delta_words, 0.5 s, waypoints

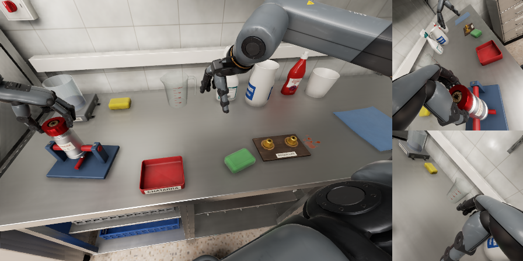R 58 286 416, 1 100 0, -45 0 90, 96, tips 17 -13 122, 29 106 123, 6 107 125, -18 107 121. L -403 322 333, -1 100 -3, -88 -2 -47, 51, tips 16 -12 124, 27 -80 124, 6 -79 124, -13 -40 64. Base. Head -24 46. Camera 512, 0 72 70, 100 0 0

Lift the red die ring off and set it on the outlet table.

R right 1 tipaway 0t500500500 L right 2 up 1 near 1 tipaway 1 ccw 54 tipleft 1 close 15t503472495i499514498m500514497r500499495 B500500500 E501500
